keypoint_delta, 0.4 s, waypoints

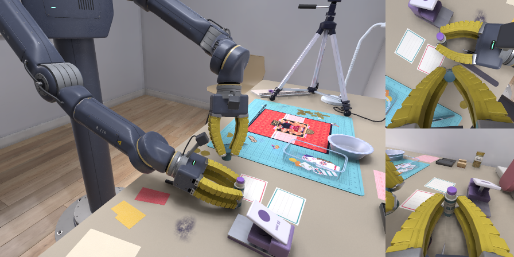R 127 377 416, 92 29 -25, -26 0 -96, 23. L 104 323 507, 2 93 -36, -100 0 -7, 11. Camera 411, 2 45 89, 100 -4 0

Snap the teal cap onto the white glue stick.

R500500500499500496501500504 L522475435494504516472504506
